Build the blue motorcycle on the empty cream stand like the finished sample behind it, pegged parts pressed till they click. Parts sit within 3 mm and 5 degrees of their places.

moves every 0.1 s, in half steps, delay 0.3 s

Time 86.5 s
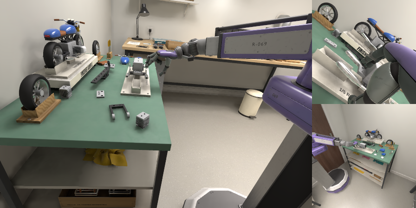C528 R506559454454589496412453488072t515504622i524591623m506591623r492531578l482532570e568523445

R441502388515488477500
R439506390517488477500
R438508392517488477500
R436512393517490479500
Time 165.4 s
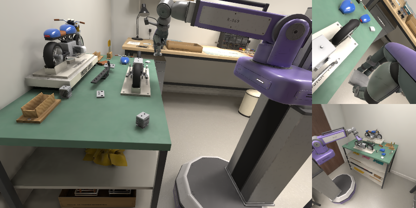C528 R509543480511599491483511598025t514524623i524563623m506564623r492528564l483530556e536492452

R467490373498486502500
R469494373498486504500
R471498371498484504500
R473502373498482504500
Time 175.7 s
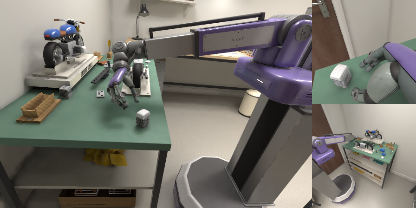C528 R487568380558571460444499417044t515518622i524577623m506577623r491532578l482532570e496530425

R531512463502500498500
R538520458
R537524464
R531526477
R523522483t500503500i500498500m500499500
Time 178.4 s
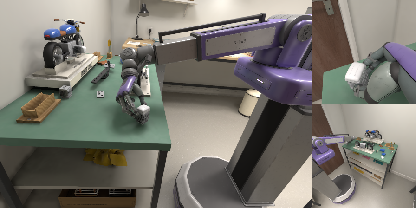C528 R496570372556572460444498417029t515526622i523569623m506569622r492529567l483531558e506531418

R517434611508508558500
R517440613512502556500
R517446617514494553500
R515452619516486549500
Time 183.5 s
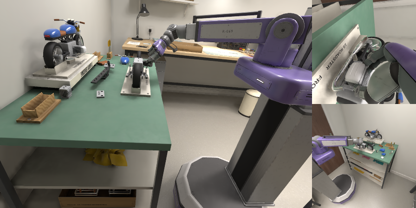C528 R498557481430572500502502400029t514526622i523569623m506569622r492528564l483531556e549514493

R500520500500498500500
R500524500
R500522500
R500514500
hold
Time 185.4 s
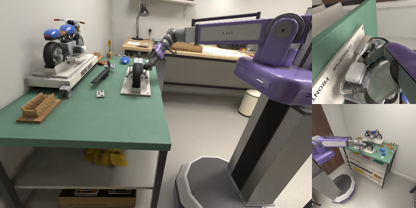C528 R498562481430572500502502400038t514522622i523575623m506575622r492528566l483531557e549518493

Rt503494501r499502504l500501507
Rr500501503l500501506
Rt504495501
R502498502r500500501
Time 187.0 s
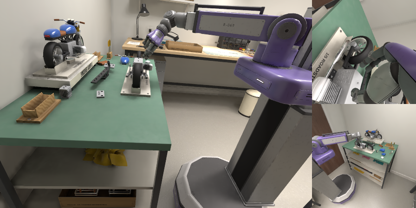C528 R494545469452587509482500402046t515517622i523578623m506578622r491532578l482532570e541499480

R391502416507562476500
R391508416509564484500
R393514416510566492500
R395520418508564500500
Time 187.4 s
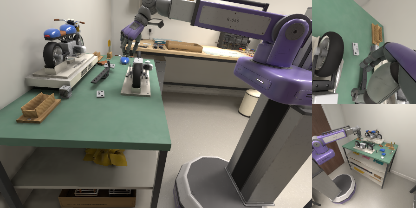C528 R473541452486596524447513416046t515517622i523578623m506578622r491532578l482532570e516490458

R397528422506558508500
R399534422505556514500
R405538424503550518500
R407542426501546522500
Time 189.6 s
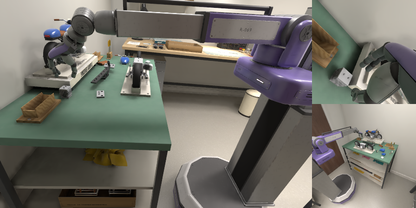C528 R418559408501597526400500502046t515517622i523578623m506578622r491532578l482532570e471508402

R494552496498496502500
R498542504
R500530508i500498500m500499500
R502518506500500500500t500503500i500495500m500496500
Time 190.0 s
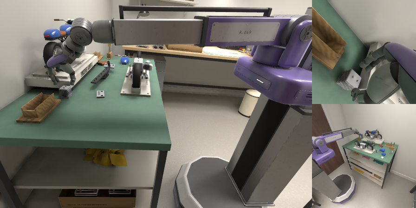C528 R416568406501596526400501501046t515517622i523578623m506578622r491532578l482532570e469514401

R502508504
Rt500503500i500495500m500496501
Rt500504500i500495500m500496501
R502498502t500504500i500495500m500496500
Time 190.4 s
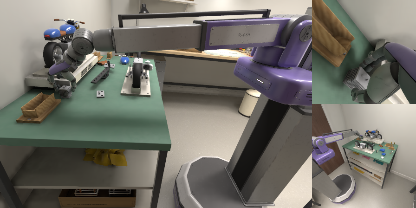C528 R416574407500597526400500500043t515518622i523575623m506576622r491532578l482532570e469521402

Rt500504500i500494500m500494500
Rt500505500i500494500m500494500
Rt500500499i500499500m500495500
Rt500504499i500497499m500499499
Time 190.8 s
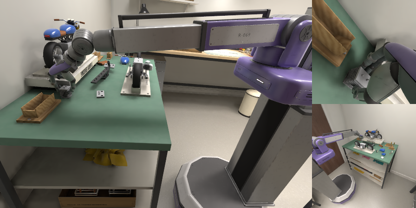C528 R416575407500597526400500500034t515522622i523570623m506571623r491532578l482532570e469521402

Rt501511497i500495499m500497498r500499497l501500499
Rt502517496i499492499m500495498r500499496l501499496
Rt502518495i499491498m500493497l502499496
Rt502516496i499490498m500492498r500499496l502499496
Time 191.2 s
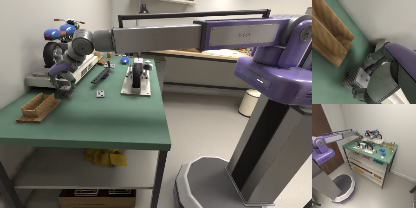C528 R416575407500597526400500500032t515522622i524568623m506568623r491532578l482532570e469521402

Rr500499496l502500496
Rr500499496l501499496
R502488502t502516496r500499496l501499496
R502470502r500499496l500499496
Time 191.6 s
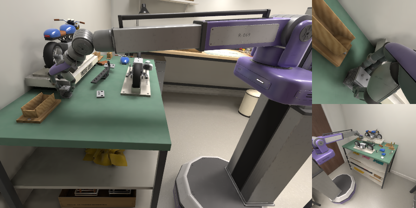C528 R416575407500597526400500500029t515524622i524567623m506568623r491531574l483531565e469521402

R510460496500502500500
R523466485498502500500r500499496l500500498
R543474468498504500500r500499496l501501498
R566478451498504500500
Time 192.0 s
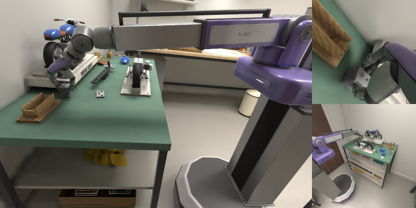C528 R416571407500597526400500500029t515523622i524567623m506568623r492529570l483530560e469519402

R576488447500506502500r500500496
R570502455500506502500
R549518470500504502500
R523532487
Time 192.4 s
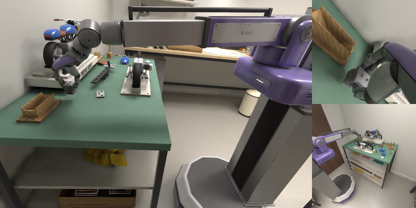C528 R426566399500597525400500502029t515523622i524567623m506568623r492528567l484531557e477514397

R506536498
R502530502
R502518502
hold
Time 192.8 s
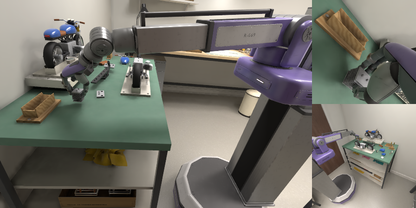C528 R435571394499597525400498505029t515523622i524567623m506568623r492529566l484531557e487518390

hold
hold
Rt501508498i499495499m500496499
Rt500499500i500499500m500499500r500500501l500500501
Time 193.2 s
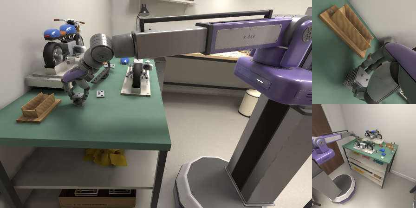C528 R435575394500597525400498505031t515523622i524568623m507568623r492529566l484531557e487522390

Ri500501500m500501500r500500501l500500501
Ri500501500r500500499l501500500
Rt501500500i500501500m500502500r500500499l500500499
Rt500499500i500502500
Rt500495500i500505500m500505500r500500501l500500501
Ri500507500m500506500r500501504l499500505
Rt500497500r500501506l500499507
Rt500501500l499501507
Rl500500505
Rr500501503
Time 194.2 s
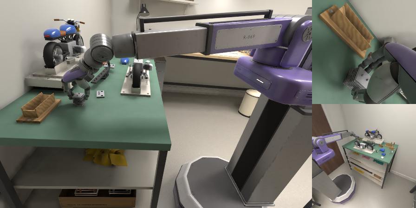C528 R435575394500597525400498505040t515518622i524573623m507574623r492529567l483531558e487522390

Ri499500500r499501503l500501502
Rr499501503l500501503
Rr499501503
Rr500501503l500501502
Rl500501502
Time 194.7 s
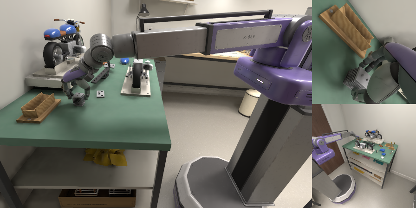C528 R435575394500597525400498505042t515519622i524576623m507576623r491530575l482531566e487522390

R502494500l500501502
R502478498l500500503
R502460498
R506448508
R511440522498502500500
R520434549498504500500
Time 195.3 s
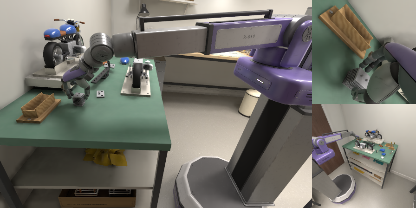C528 R435573394500597525400498505042t515519622i523576623m507576623r491531578l482532569e487520390

R527426575498504500500
R536428595498504500500
R540434600496506500500
R542442606496506502500
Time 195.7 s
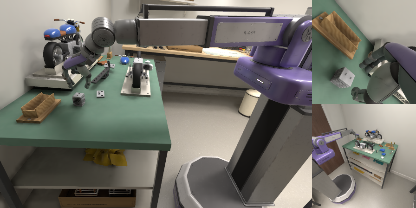C528 R437562398500597524400498506042t515519622i523576623m507576623r491532579l482532570e489510394

R544450608498506502500
R547458612498508500500
R547464612496508500500
R547470614496508500500
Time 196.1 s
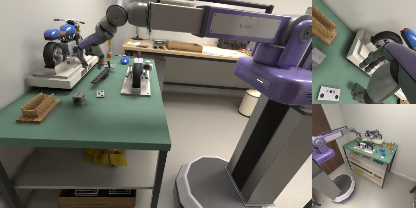C528 R444548418500598521400498510042t515519622i523576623m507576623r491532579l482532570e497499411

R549474616496508500500
R549478616496508500500
R549482616496510500500
R547488616496510500500
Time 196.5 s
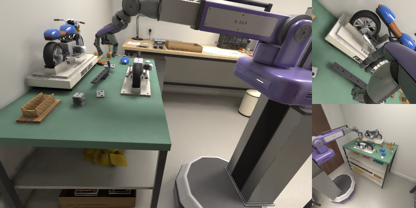C528 R453541441500598519401498515042t515519622i523576623m507576623r491532579l482532570e506493431

R547492616496510502500
R547494616496510502500
R549498616496510500500
R547502616496510500500
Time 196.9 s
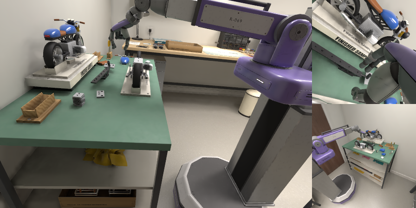C528 R463537465501599515402498521042t515519622i523576623m507576623r491532579l482532570e515490450

R547504616496510500500
R545508616496510502500
R545512616494510502500
R545516616496510500500
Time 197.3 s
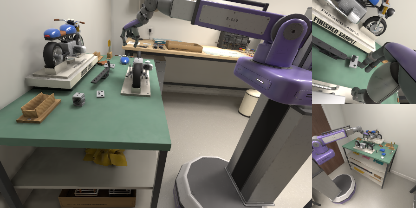C528 R472537489501599511404498528042t515519622i523576623m507576623r491532579l482532570e522489470

R545518616496510500500
R543522614496510500500
R543526614496508500500
R541530614498508500500
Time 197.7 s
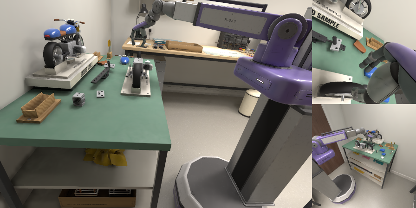C528 R481540514501600507406498535042t515519622i523576623m507576623r491532579l482532570e529491490

R539532613498508500500
R537536613498506500500
R535540611498506500500
R534546609498506500500
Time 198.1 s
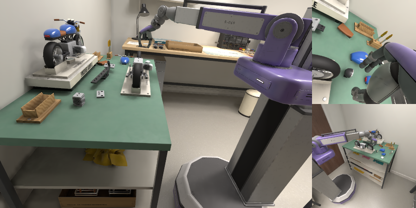C528 R489545538501600503408499540042t515519622i523576623m507576623r491532579l482532570e535496511

R530548605
R526550595500504502500
R521546581500504502500
R514536559
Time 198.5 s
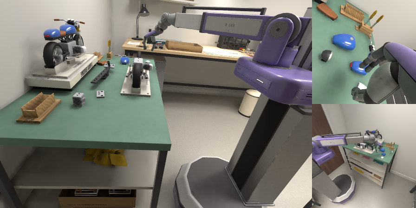C528 R496554561501600501410500544042t515519622i523576623m507576623r491532579l482532570e539503532

R510524540500502500500
R505510518
hold
hold
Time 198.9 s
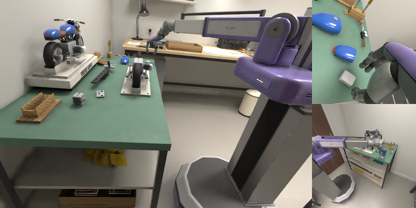C528 R500564578500600500411500546042t515519622i523576623m507576623r491532579l482532570e541511548

R500498498
hold
hold
hold
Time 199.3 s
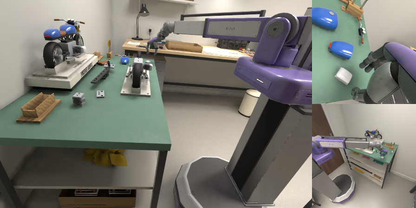C528 R501565581500600500411500547042t515519622i523576623m507576623r491532579l482532570e542513551

R500498496
R500498494
hold
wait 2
R490518494
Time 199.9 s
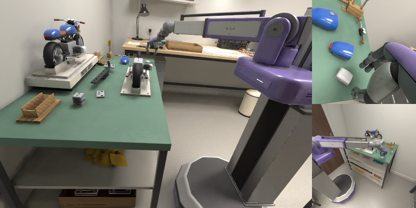C528 R501565580500600500411500547042t515519622i523576623m507576623r491532579l482532570e542513550

R480540491
R476552489
R478552489
R486546493
R496532496t500502500i500496500m500497500
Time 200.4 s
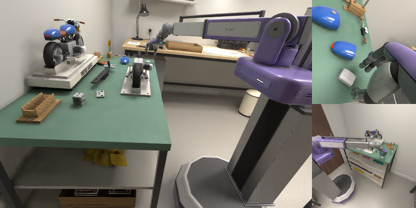C528 R499570580500600500411500547042t515519622i523576623m507576623r491532579l482532570e540516550

R502518498t500505500i500492500m500494500
R502508498t500505500i500492500
Rt500505500i500492500m500494500
Rt500504500i500492500m500494500
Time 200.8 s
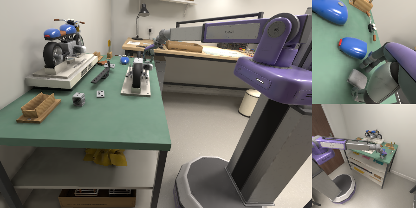C528 R495579578500600500411500547042t515519622i523576623m507576623r491532579l482532570e537525549

Rt500505500i500492499m500494500
Rt500501500i500497500m500494500
R500500500
Rt501508498i500496499m500497498r500499498
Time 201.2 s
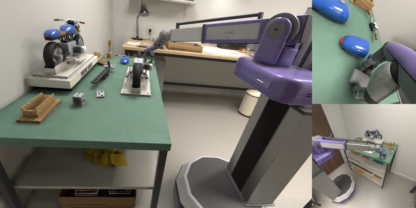C528 R496580578500600500411500547029t515523622i523566623m507568623r491532579l482532570e537526549

Rt501514496i499493498m499495497r500499496l501500497
Rt502519495i499491498m499493497l501499496
Rr500499496l502499496
Rt501517495r500499496l502499496
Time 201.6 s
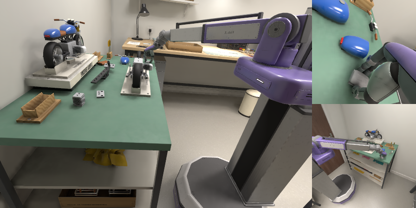C528 R495580578500600500411500547027t515522623i524564623m507565624r491532578l482532570e537526549

Rr500499496l501500496
Ri498491498r500499496l501499496
Rr500499496l501499496
R500488498m500492497r500499496l501500496
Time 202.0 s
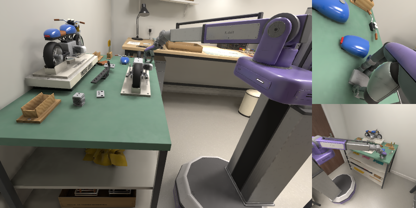C528 R496580578500600500411500547025t515524622i524563623m506565623r492530574l483531565e537526549

R500470496
R500452488i499490498r500499496
R499444474500498500500r500500496l500500498
R496434454500496500500
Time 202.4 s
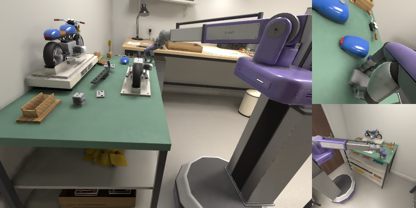C528 R496580578500600500411500547025t515525622i523564623m506565623r492529570l484530560e537525549

R491420434500494500500r500500496
R485414417500492500500
R480418409500492500500
R474424401500492500500
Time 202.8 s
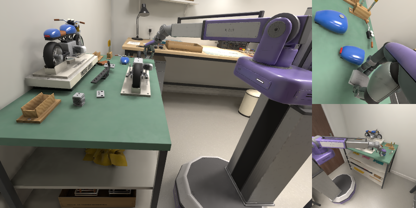C528 R495569573500600500411500545025t514524622i524563623m507565623r492529567l484531557e537516544

R472432395498492500500
R470442393498492500500
R465450389498492500500
R461456389500492500500
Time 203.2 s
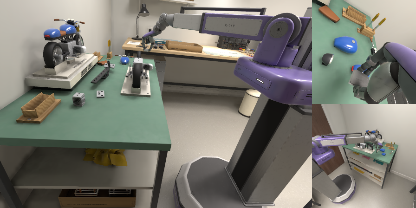C528 R491552555500600501409500541025t514524622i524563623m507565623r492528565l484530556e535501528

R459464386498492500500
R459468386498494500500
R459476384498494502500t503516496r500501497
R457480384500494502500
